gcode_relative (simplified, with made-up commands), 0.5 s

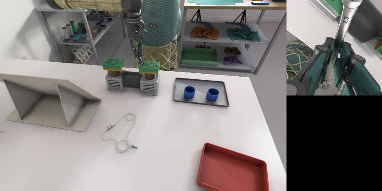R 670 -32 175, 0 1 -100, 35 -94 -1, 13. Base. Camera 1398 124 603, -69 -14 -71, -14 99 -5

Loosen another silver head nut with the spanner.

G91 G1 X-12.0 Y-8.8 Z7.1 A0.1 B0.1 C0.2 S0.0
